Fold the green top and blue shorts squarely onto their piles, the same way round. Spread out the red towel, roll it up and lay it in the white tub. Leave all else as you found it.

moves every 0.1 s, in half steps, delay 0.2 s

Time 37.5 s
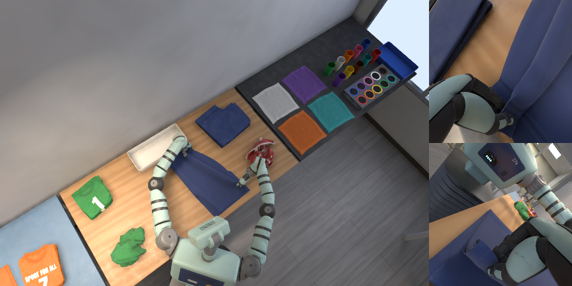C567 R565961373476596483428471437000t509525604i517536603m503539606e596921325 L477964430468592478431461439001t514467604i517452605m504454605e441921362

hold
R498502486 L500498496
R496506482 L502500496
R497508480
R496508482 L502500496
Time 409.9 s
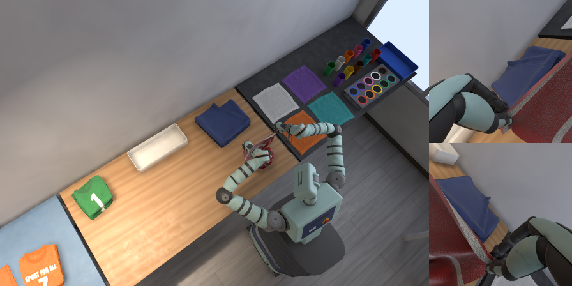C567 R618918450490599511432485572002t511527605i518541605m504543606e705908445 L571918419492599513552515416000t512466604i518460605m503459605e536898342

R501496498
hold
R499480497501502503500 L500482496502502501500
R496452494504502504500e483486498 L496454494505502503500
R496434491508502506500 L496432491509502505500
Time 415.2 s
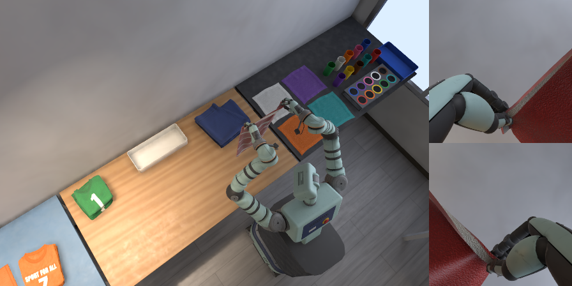C567 R606831444455570555456428554002t511529605i518541605m504545607e682872426 L558831413467570563532572438000t512466604i518460605m504459605e547876342

hold
hold
hold
hold
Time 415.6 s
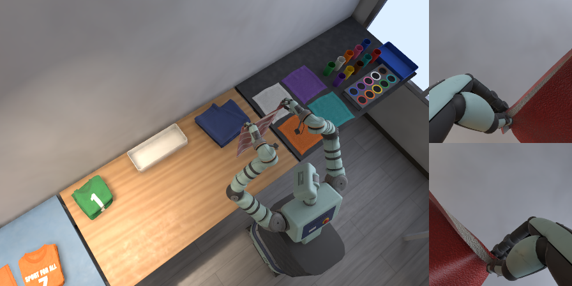C567 R606831444455570555456428554002t511529605i518541605m504545607e682872426 L558831413467570563532572438000t512466604i518460605m504459605e547876342

hold
hold
hold
hold
B500502500
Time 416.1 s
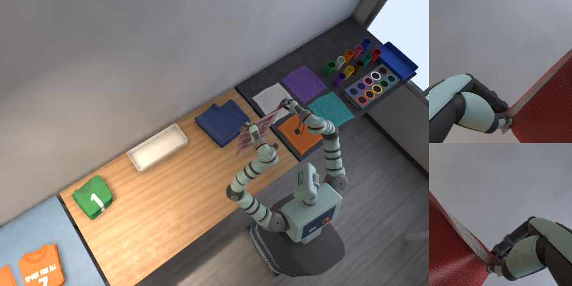C567 R606831444455570555456428554002t511529605i518541605m504545607e682872426 L558831413467570563532572438000t512466604i518460605m504459605e547876342

B500508501
B500516502
L495498493 B500524502
B500531503
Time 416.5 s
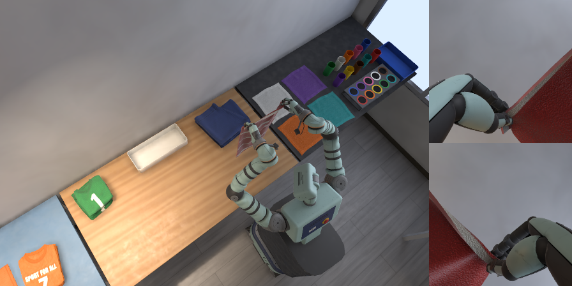C567 R606831444454570555456428554002t511529605i518541605m504545607e680872425 L558831413467570563532571438000t512466604i518460605m504459605e546876341

B500537504
B500543505
B500549505
B500554506
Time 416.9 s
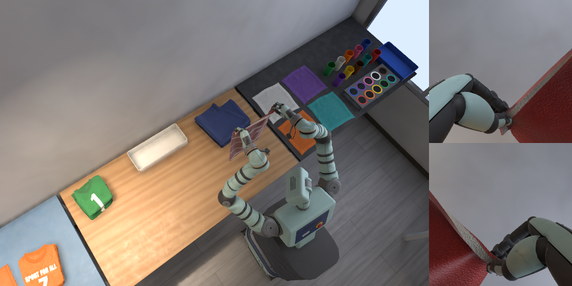C567 R592831437454570555455428554002t511529605i518541605m504545607e668872419 L545831405466570563533571438000t512466604i518460605m504459605e535876333

B500559507
B500563507
B500566507
Ri496474484 B500568507
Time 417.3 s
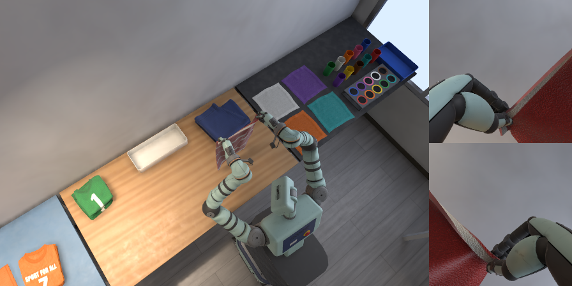C567 R570831423453570554455428553002t511529605i518541605m504545607e646872407 L523831391465570562534571439000t512466604i518460605m504459605e514876319

B500570507
B500570508
B500570508
B500569507
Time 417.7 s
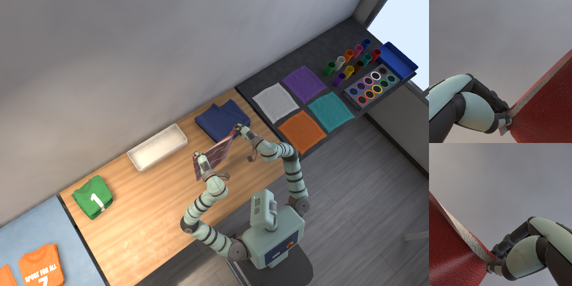C567 R541831406452570553453428552002t511529605i518541605m504545607e618872391 L495831372464570562535571440000t512466604i518460605m504459605e488876300

B500567507
B500564507
B500561507
B500557506
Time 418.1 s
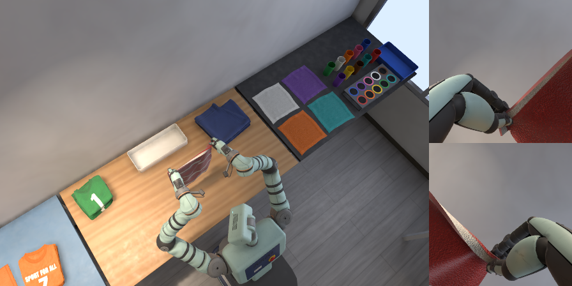C567 R512831387451570552452428551002t511529605i518541605m504545607e589872374 L467831352462570561537571441000t512466604i518460605m504459605e461876280

B500552505
B500546505
B500540505
B500534504
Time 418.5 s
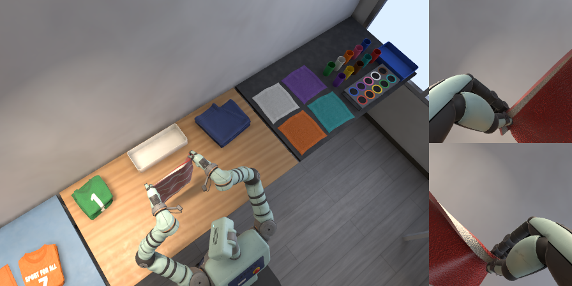C567 R488831371450570551451428550002t511529605i518541605m504545607e566872360 L444831335461570560538572441000t512466604i518460605m504459605e440876263

L506496501500498500500 B500528503
B500520502
B500513501
L510496503
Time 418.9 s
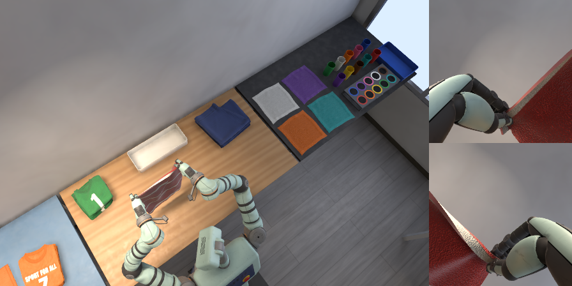C567 R474831361449570550451428549002t511529605i518541605m504545607e552872351 L430831324460570559539571442000t512466604i518460605m504459605e427876253

hold
hold
hold
hold
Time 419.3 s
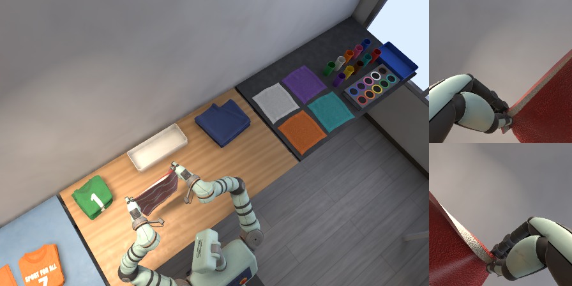C567 R472831359449570550451428549002t511529605i518541605m504545607e549872349 L428831323460570559539571442000t512466604i518460605m504459605e425876251

L500498496
R502498501 L502498501
R499506520 L496504521
R492512538501502503500 L489512539502502501500
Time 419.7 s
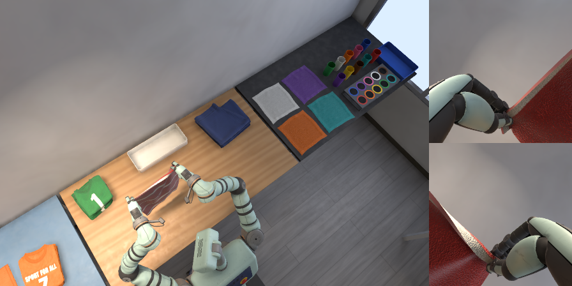C567 R471831359449570550450428549002t511529605i518541605m504545607e549872348 L428831322460570559539571442000t512466604i518460605m504459605e425876250

R485516546503502504500 L486516549504502502500
R485516544 L485516548
R487516543504500502500 L485514544503500504500
R490514542504502502500 L487514543503502504500
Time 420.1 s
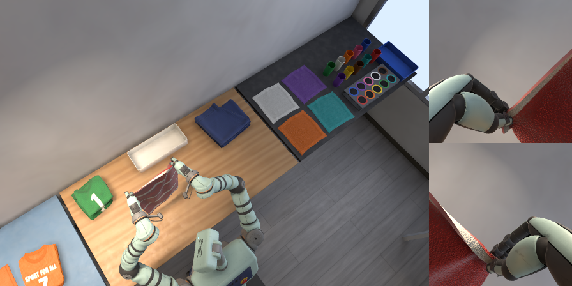C567 R469834367449569551452427549002t511529605i518541605m504545607e549877352 L425834331460569560539572443000t512466604i518460605m504459605e424879255

R488514541504502502500 L486514545504502502500
R486516542 L485516546504502502500
R486516545503500504500 L484516546504500502500
R486516545 L485516544504500502500
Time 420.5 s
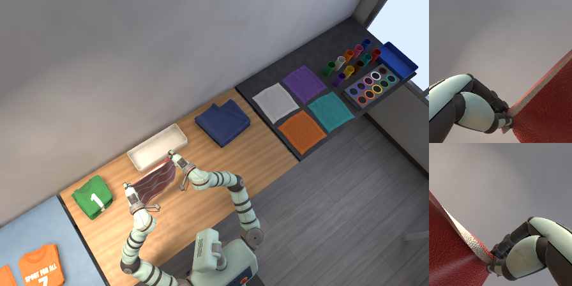C567 R466838376449567553453426548002t511529605i518541605m504545607e548880354 L422838341460568562537573443000t512466604i518460605m504459605e425882259

R487516543504502502500 L486514545504502502500
R486516540 L486514545504502502500
R487514543503502504500 L485516544504502502500
R487514543 L484516546504502502500
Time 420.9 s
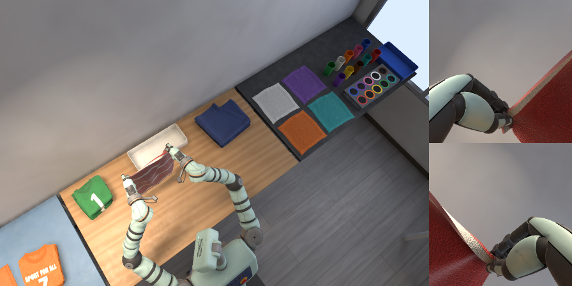C567 R462842386448566554454425547002t511529605i518542605m504545607e547884356 L418842351460566563536575444000t512466604i518460605m504459605e426885264

R487516543 L484514546504500502500
R487514538504500502500 L486512540503500504500
R494508521 L493506523503500504500
hold
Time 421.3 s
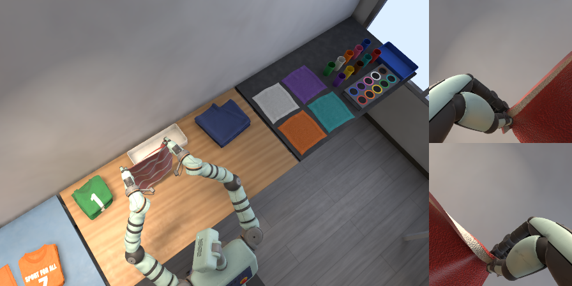C567 R458846398448565556456424547002t511529605i518542605m504545608e545887357 L413847363460565565534576445000t512466604i518460605m504459605e429888270

hold
hold
hold
hold
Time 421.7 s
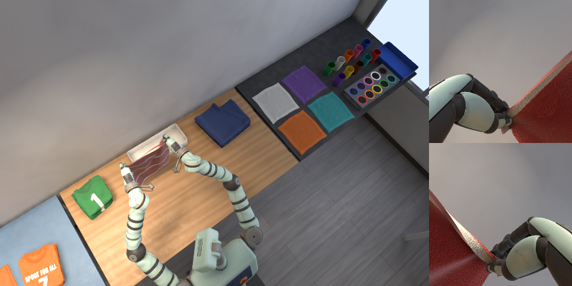C567 R457847400447564556456423546002t511529605i518542605m504545608e545887357 L412847365459564565533577446000t512466604i518460605m504459605e429888271

R501498498
hold
R502496496
hold
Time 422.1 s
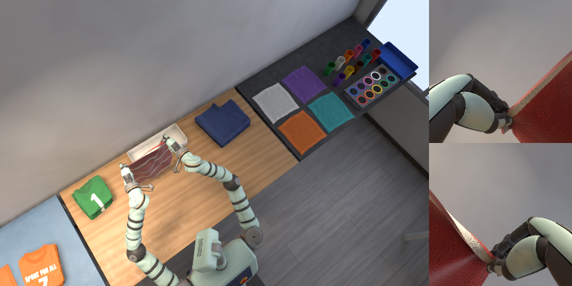C567 R457847400447564556456423546002t511529605i518542605m504545608e545887357 L412847366459564565534577446000t512466604i518460605m504459605e429888271

hold
hold
hold
hold
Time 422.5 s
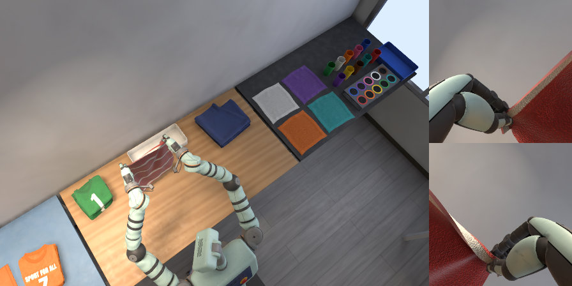C567 R457847400447564556456423546002t511529605i518542605m504545608e545887357 L412847365459564565534577446000t512466604i518460605m504459605e429888271

hold
hold
hold
hold
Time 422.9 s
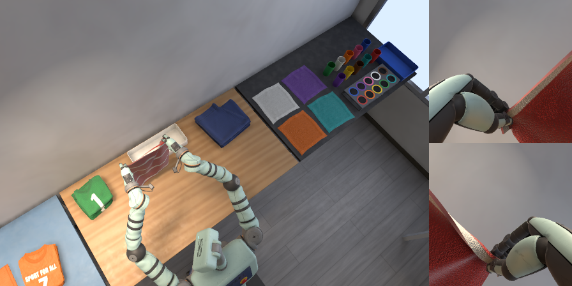C567 R457847400447564556456423546002t511529605i518542605m504545608e545887357 L412847365459564565534577446000t512466604i518460605m504459605e429888271

hold
hold
hold
hold
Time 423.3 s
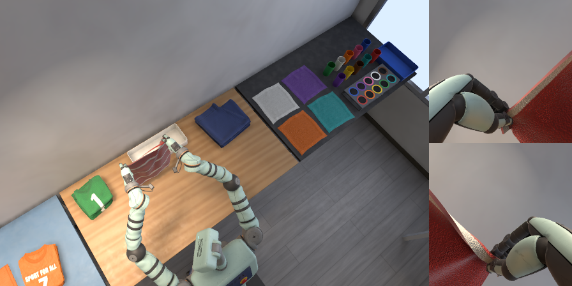C567 R457847400447564556456423546002t511529605i518542605m504545608e545887357 L412847365459564565534577446000t512466604i518460605m504459605e429888271

hold
hold
hold
hold
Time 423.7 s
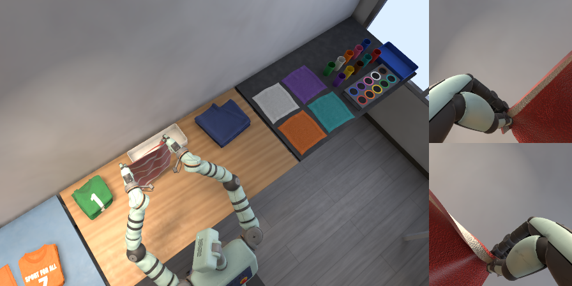C567 R457847400447564556456423546002t511529605i518542605m504545608e545887357 L412847365459564565534577446000t512466604i518460605m504459605e429888271

hold
hold
hold
hold
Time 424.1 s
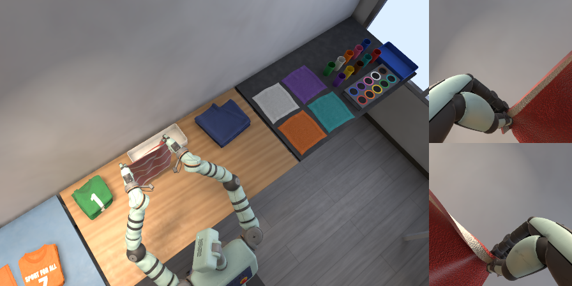C567 R457847400447564556456423546002t511529605i518542605m504545608e545887357 L412847365459564565534577446000t512466604i518460605m504459605e429888271

hold
hold
hold
hold
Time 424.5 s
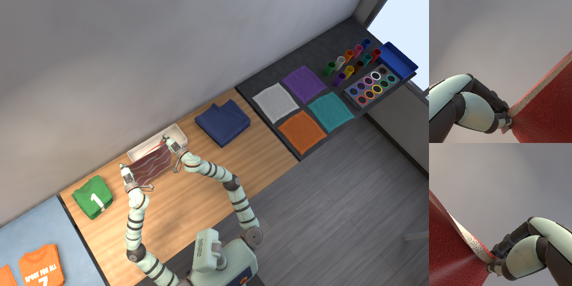C567 R457847400447564556456423546002t511529605i518542605m504545608e545887357 L412847365459564565534577446000t512466604i518460605m504459605e429888271

hold
hold
hold
hold
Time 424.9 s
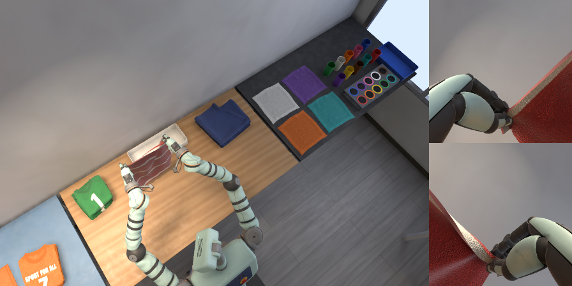C567 R457847400447564556456423546002t511529605i518542605m504545608e545887357 L412847365459564565534577446000t512466604i518460605m504459605e429888271

hold
hold
hold
hold
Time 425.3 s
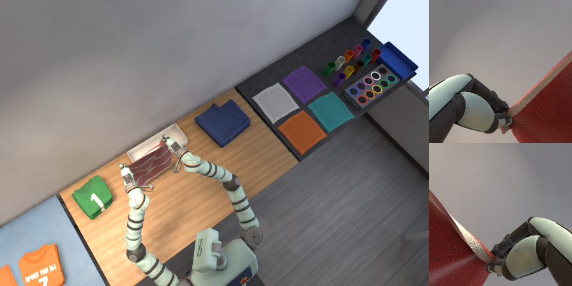C567 R457847400447564556456423546002t511529605i518542605m504545608e545887357 L412847365459564565534577446000t512466604i518460605m504459605e429888271

hold
hold
hold
hold
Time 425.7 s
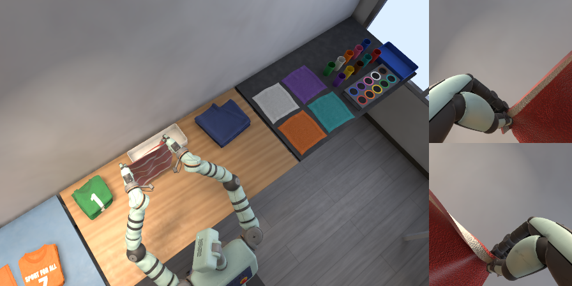C567 R457847400447564556456423546002t511529605i518542605m504545608e545887357 L412847365459564565534577446000t512466604i518460605m504459605e429888271

hold
hold
hold
Ri496474484
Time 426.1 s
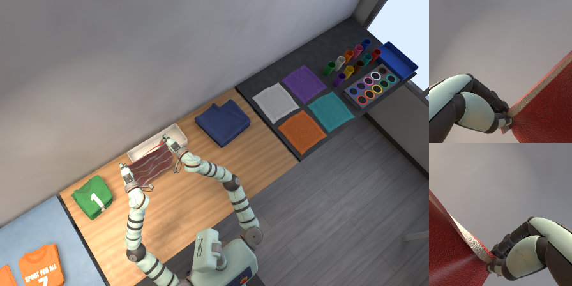C567 R457847400447564556456423546002t511529605i518542605m504545608e545887357 L412847365459564565534577446000t512466604i518460605m504459605e429888271

hold
hold
R498500504501500503500 L498502504502500501500
R490508515503500504500 L490508515505500503500
R484512523504500504500 L484512523505500503500
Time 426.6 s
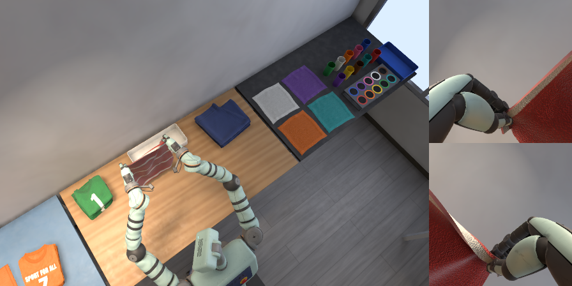C567 R457847400447564556456423546002t511529605i518542605m504545608e545887357 L412847365459564565534577446000t512466604i518460605m504459605e429888271

R484512523504500504500 L483512525505502503500
R486512522506500505500 L485510521507502504500
R485512521506500505500 L486510520507500504500
R485512521504502504500 L486512522507500504500
